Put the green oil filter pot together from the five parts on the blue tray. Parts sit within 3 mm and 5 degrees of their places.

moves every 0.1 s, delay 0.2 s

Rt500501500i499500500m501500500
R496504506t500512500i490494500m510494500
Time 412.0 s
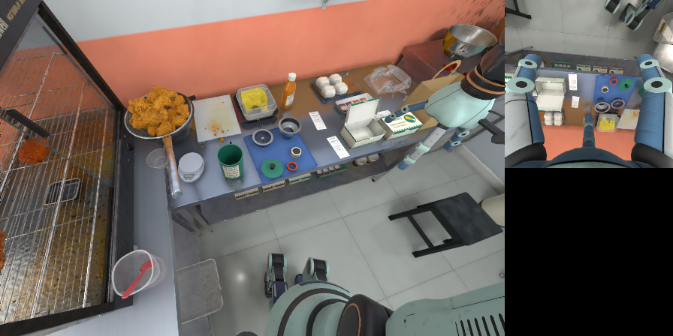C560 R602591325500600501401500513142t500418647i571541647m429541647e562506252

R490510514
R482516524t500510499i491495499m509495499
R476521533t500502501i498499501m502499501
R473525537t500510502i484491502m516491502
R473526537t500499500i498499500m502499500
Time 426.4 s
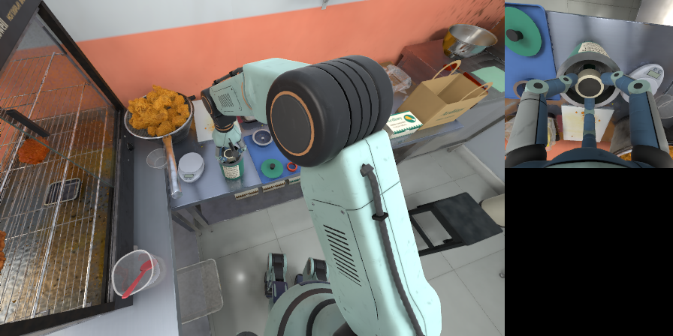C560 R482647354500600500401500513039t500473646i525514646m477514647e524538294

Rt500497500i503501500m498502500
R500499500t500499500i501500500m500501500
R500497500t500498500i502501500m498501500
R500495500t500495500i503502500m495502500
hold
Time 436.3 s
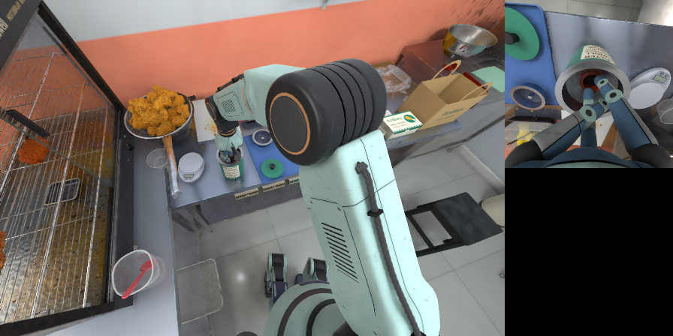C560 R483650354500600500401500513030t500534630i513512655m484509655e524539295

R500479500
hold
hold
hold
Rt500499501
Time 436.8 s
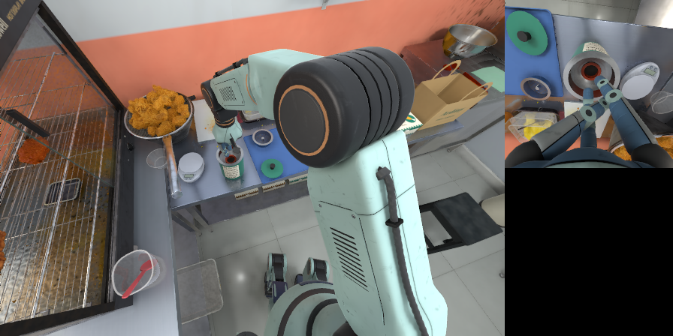C560 R483641354500600500401500513030t500534630i513512655m484508655e526535292

Rt500485511i509505501m492505501
Rt500454524i529514501m473516501
Rt500425523i544522496m460524497
Rt500405506i543520493m455527491
Rt500428493i534517490m467520490
Rt500462490
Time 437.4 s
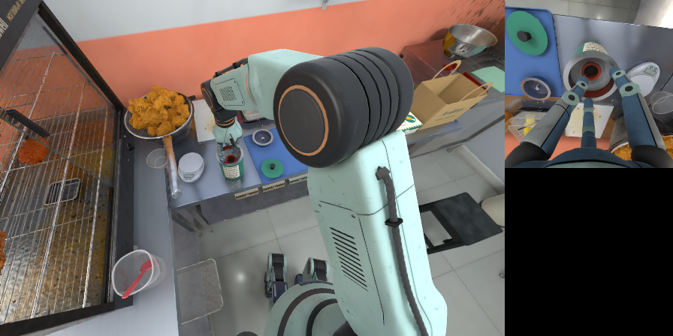C560 R483641354500600500401500513092t500458657i551531654m448529654e526535292

Rt500486494
hold
Rt500497499
Rt500499500
R501499501t500506501i495497500m505497500
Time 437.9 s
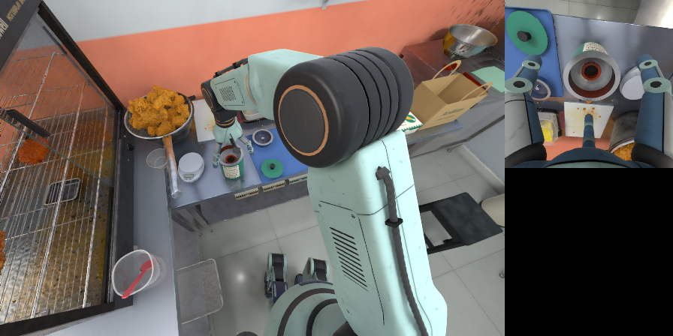C560 R483641354500600500401500513142t500418646i570541647m429541647e526535292

R507496509t500513500i490494500m510494500
R515493519i491494500m509495500
R523495529t500509499i491495499m509495499
R529499535t500506499i491495499m509495499
R531505539t500505500i491495499m509495499
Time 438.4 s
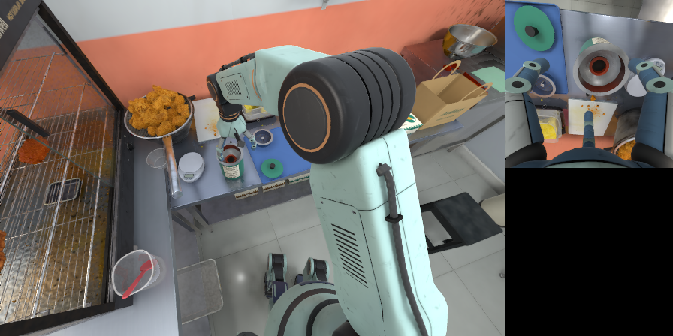C560 R489639362500600500401500513121t500431647i559534647m440534647e528537295

R532511540t500506500i490494500m510494500
R531517538t500507500i489494500m511494500
R528521535t500508500i489494500m511494500
R523523529t500508500i489494500m511494500
R520524524t500508500i490494500m510494500
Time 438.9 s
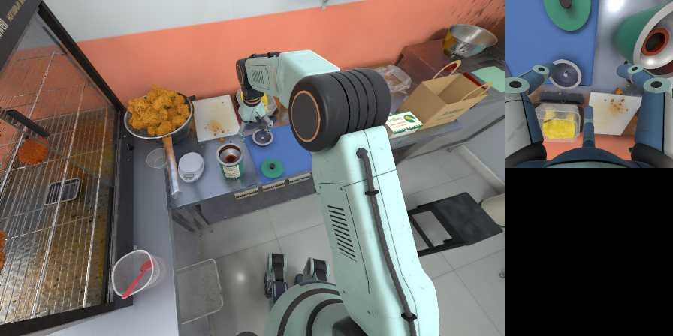C560 R506646382500600499401500513090t500442646i544525646m456525646e533551307

R515523518t500508500i490494500m510494500
R511520514t500509500i490494500m510494500
R507517510t500512500i490494500m510494500
R505515507t500512500i490494500m510494500
R504511505t500512500i490494500m510494500
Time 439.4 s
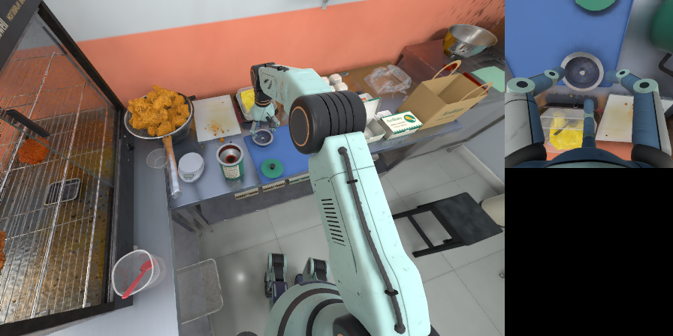C560 R514657392500600499401500513058t500456646i528517646m471517647e536565314

R503508503t500512500i490494500m510494500
R502506503t500512500i491495500m509495500
R502506502t500512500i495497500m505497500
R501505501t500512500i497498500m504498500
R500503501t500502499i496498498m504498498
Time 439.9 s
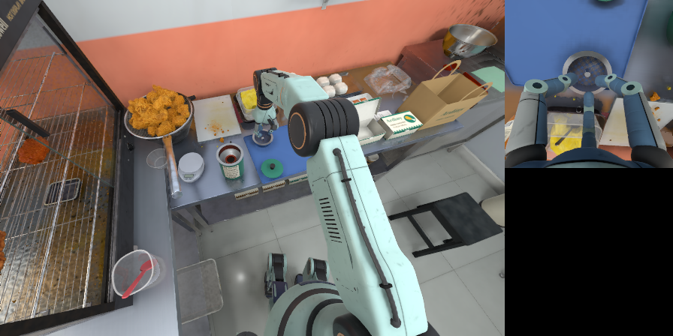C560 R515662394500600500401500513024t500475647i515509647m484509647e536569315

R500503501t500503498i492495496m509495496
Rt500501499i499499499m502499499
R500502500t500506499i496498499m504498499
R500502500t500508498i494496497m506496497
R500502500t500508497i491495495m508495495
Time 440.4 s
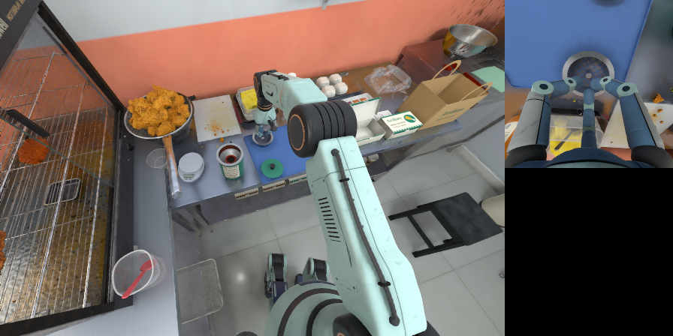C560 R515664394500600500401500513011t500482645i510506645m490506645e536570316

Rt500499502i505503503m494503503
R500502500i507505504
hold
R501502500
hold
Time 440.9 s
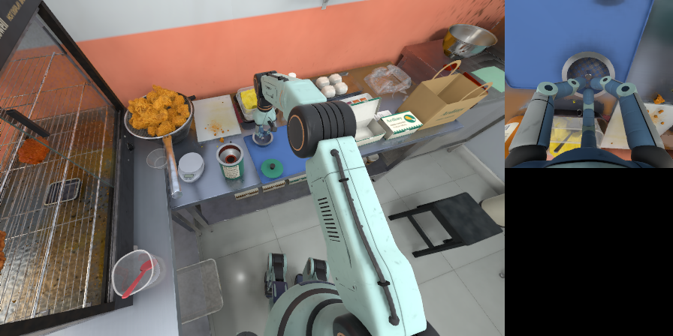C560 R515665394500600500401500513013t500485646i512507646m487507646e536571316

R500502500
R500502501
hold
R500501500
R500502500
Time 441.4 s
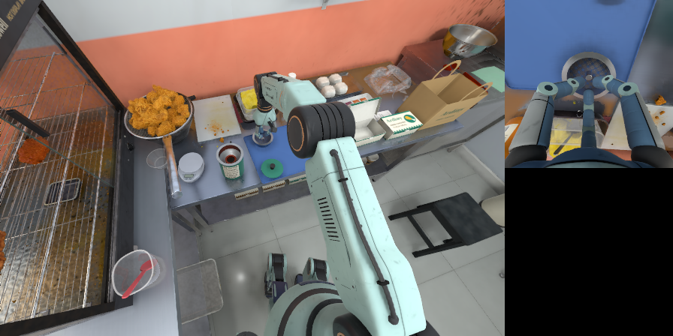C560 R516665394500600500401500513015t500485646i513508647m486507647e536572316

R500502500
hold
R500501500
R500502500
hold
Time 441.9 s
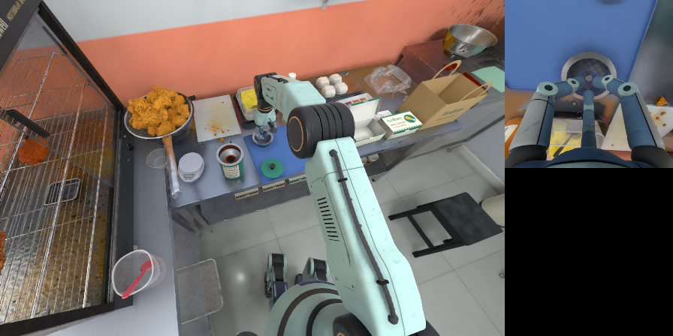C560 R515666394500600500401500513015t500485646i513508647m486507647e536572316

R500502501
hold
R501501500
hold
R500500500
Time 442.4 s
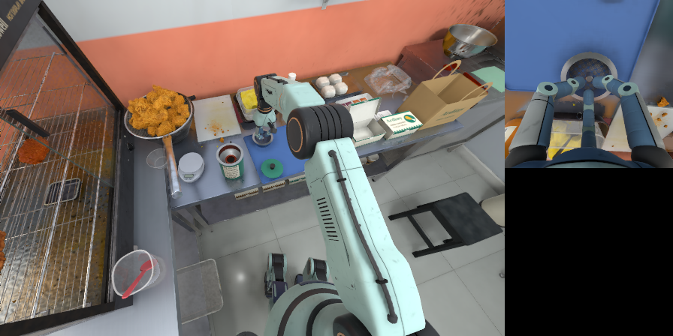C560 R516667395500600500401500513015t500485646i513508647m486507647e536573316

hold
R500501500
R499507500
R499514499
R499515499
R500512500t500505500i496498500m505498500
R500507500
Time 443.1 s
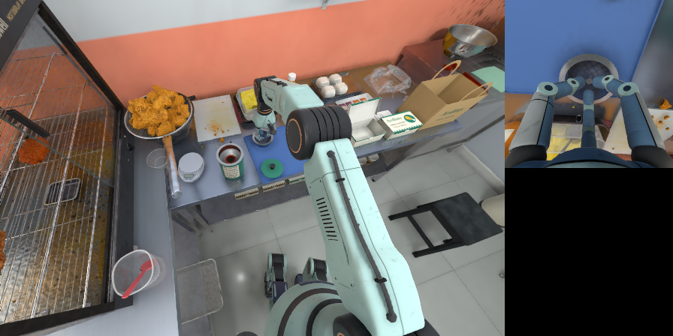C560 R515671394500600500401500513015t500485646i513508647m486507647e536575317

R500504500t500505500i496497500m505497500
Rt500502499i497498498m504498498
Rt500507496i491495494m510494494
Rt500512493i485491490m515491489
R500502500t500513493i484491490m516490489
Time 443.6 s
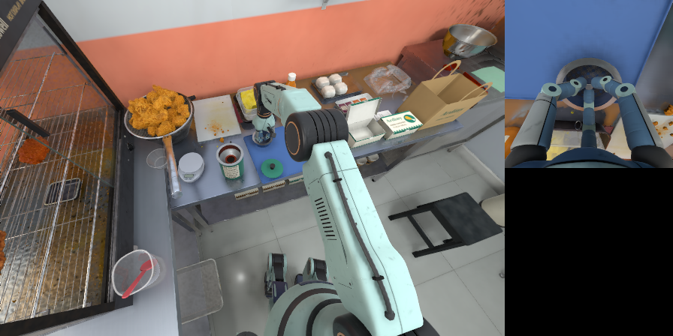C560 R515673395500600500401500513008t500488647i511506646m490506647e536577317

Rt500509495i488493493m512493492
Rt500503499i496498498m504498498
Rt500498500i501501500m499501500
Rt500498500i502501500m498501500
R500502500t500501499i498499499m502498499
Rt500506498i493496497m508495496
Rt500510496i488493494m513492493
Rt500511495i487492493m514492492
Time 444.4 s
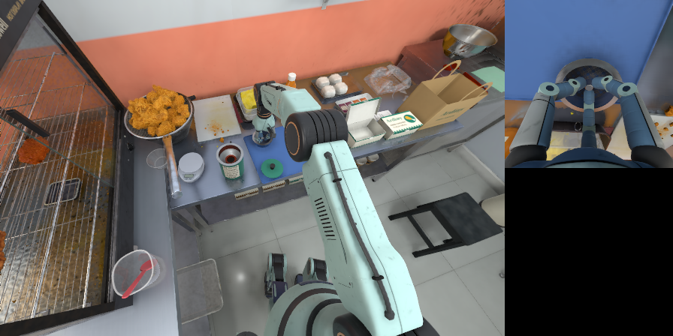C560 R515674394500600500401500513009t500487646i511507646m489506646e536577317

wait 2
R500493500
R499483500
R497471497
R494463492
R488457486
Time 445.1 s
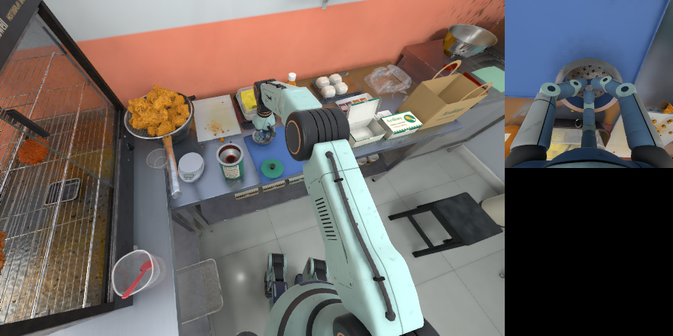C560 R515669394500600500401500513007t500488646i510506646m490506646e536572316

R484455482
R480459477
R476464472
R473471468
R470477464
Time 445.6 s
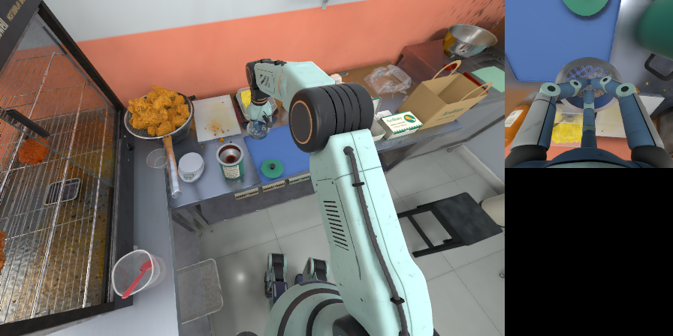C560 R507647385500600501401500513007t500488646i510506646m490506646e533551307

R468485462
R468493462
R468500463
R471505467
R479506475
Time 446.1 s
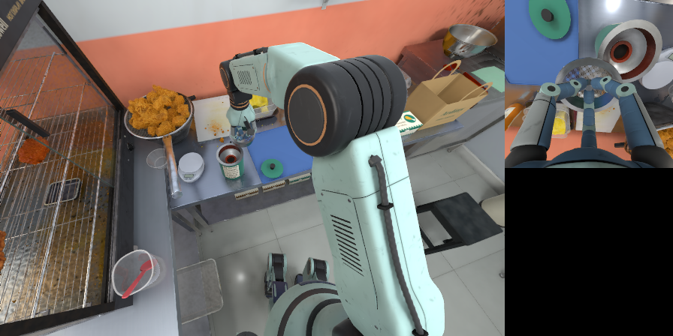C560 R490638364500600500401500513007t500488646i510506646m490506646e528538295

R485506483
R492504491
hold
hold
hold
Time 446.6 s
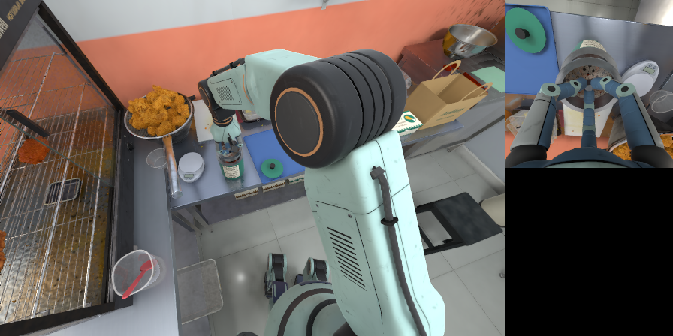C560 R482641354500600500401500513007t500488646i510506646m490506646e525536292

R501503500
R501508500499500499500
R501513500
R501516500
R501515500
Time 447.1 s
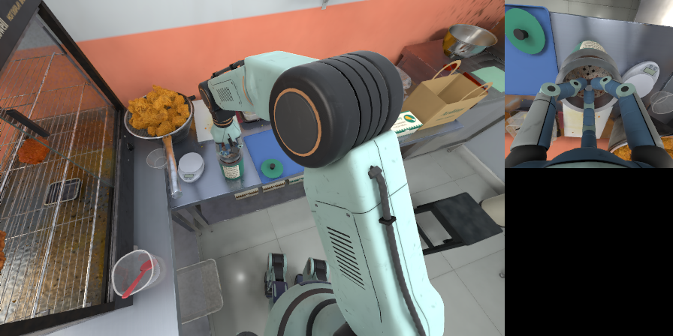C560 R482643354501600499401501513007t500488646i510506646m490506646e524538294

R500512500
R500507500
R500504499t500508496i490494494m509494495
R500501499t500503499i497498499m503498499
R500499500t500499500i501501500m499501500
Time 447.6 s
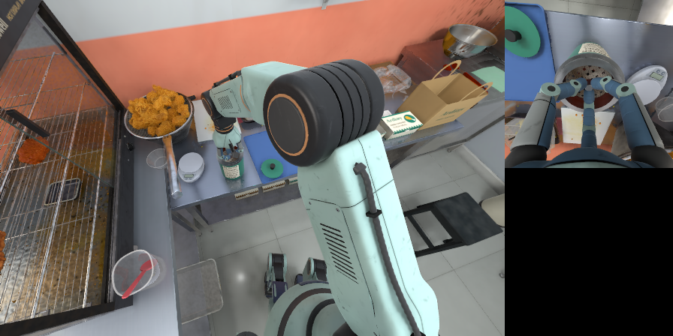C560 R482650354501600499401501513007t500488646i510506646m490506646e523540295

Rt500498500i502501500m499501500
hold
hold
hold
R500494500
R500487500t500495500i504502500m495503500
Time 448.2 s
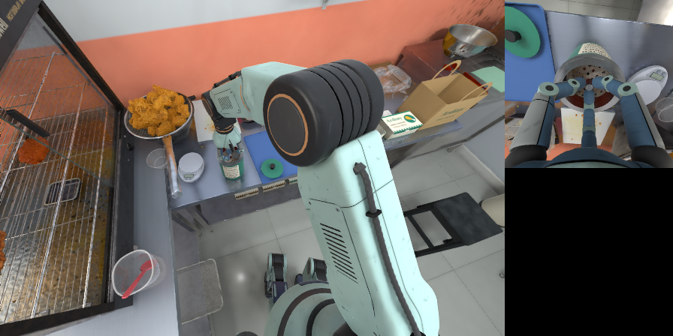C560 R482650354501600499401501513012t500486646i513507646m488507646e523540295

R500479500t500492500i507504500m492504500
R502474501
R517478500t500496500
R533487500
R542499500
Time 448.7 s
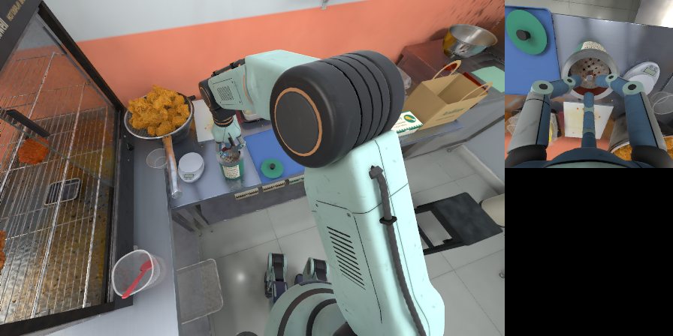C560 R485639354501600499401501513028t500478646i519511646m481511646e527535292

R545509501500500500500
R545518501
R541523500500500500500
R539528500
R536531500
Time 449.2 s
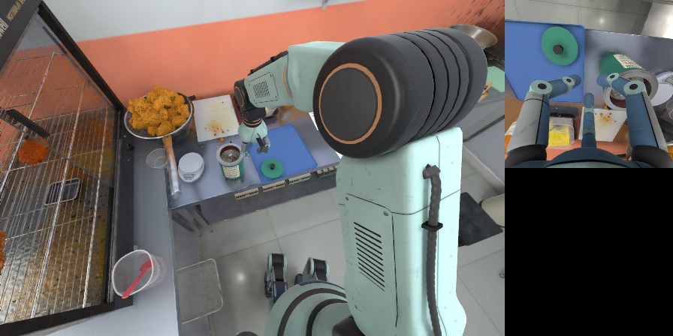C560 R508645355500600499401500513029t500478646i520511646m481511647e537531292

R531533500501500500500
R525532500
R518527500
R511521500
R505511500
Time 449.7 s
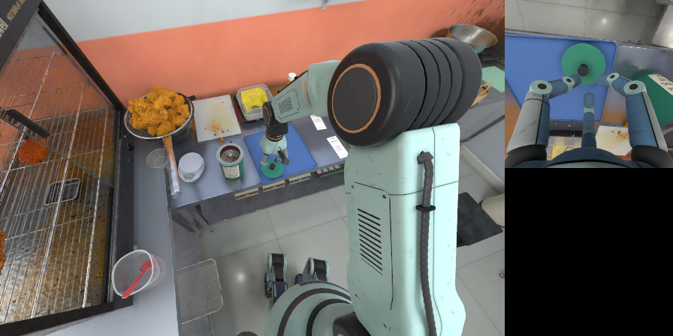C560 R524662355500600500401500513029t500478646i520511646m481511647e542536298

hold
hold
R500500500
R500502500
R500509499
R500516499
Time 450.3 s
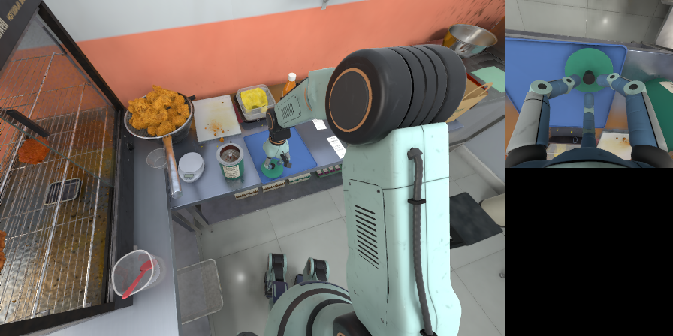C560 R525665355500600500401500513029t500478646i520511646m481511647e543538300

R500517500
R500515500t500505500i496497500m505497500
R500510500t500511500i490494500m510494500
R500505500t500511500
R500502500t500503499i496498498m505497498
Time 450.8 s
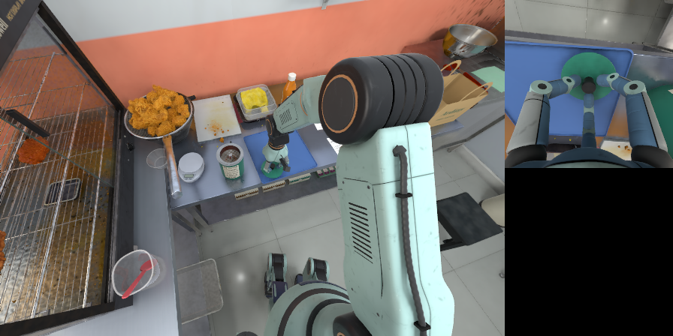C560 R525672355500600500401500513024t500480646i518510646m483510647e542542303

Rt500506496i492495494m509494494
Rt500511493i486492490m515491489
hold
R500498500i486493492m514492491
R500491500
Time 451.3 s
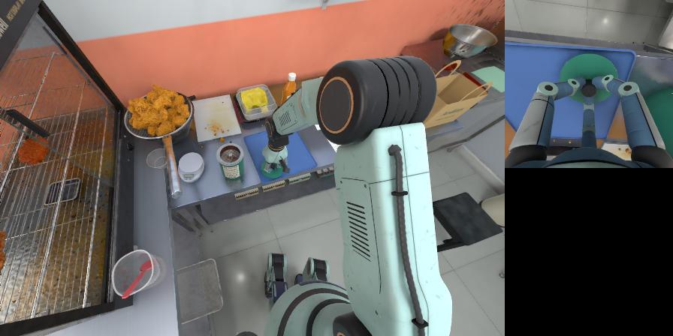C560 R525673355500600500401500513012t500486646i513507645m488507646e542543303

R499483500
R498473500
R497463500
R492457500
R486456500
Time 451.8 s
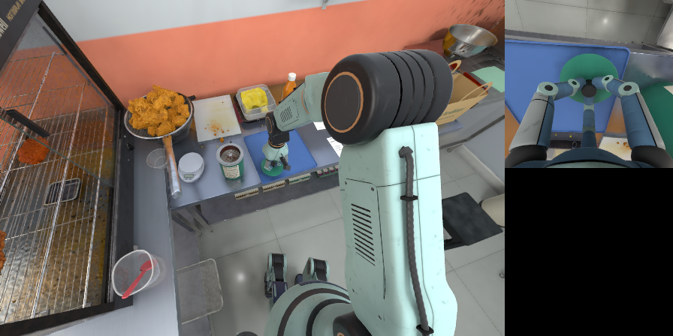C560 R525664355500600500401500513012t500486645i513507645m488507646e543536298

R478458500
R472461500
R465467500
R460476500
R455485500
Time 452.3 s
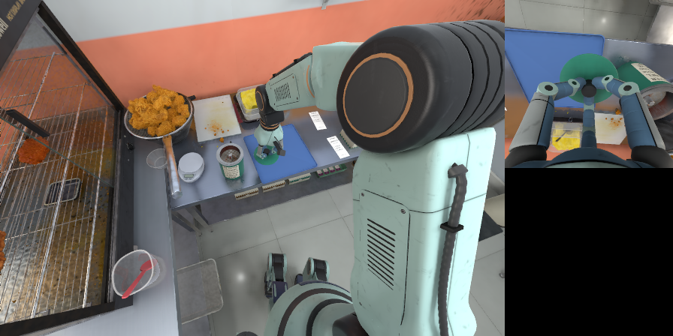C560 R513641355500600500401500513012t500486645i513507645m488507646e539528289

R453492500
R454500500
R459506500
R470508500
R480508500
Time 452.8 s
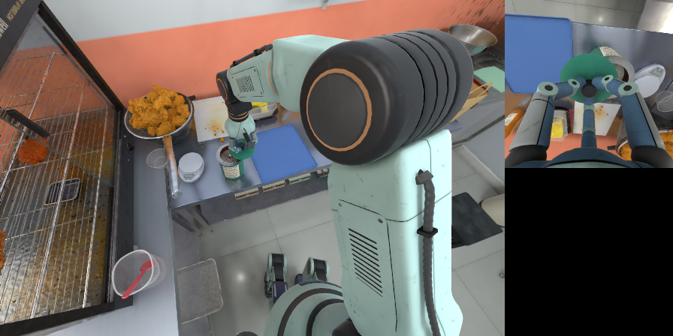C560 R489637354501600500401501513012t500486645i513507645m488507646e528533291

R491505500
hold
hold
R501503499501500500500
R501507499502500500500
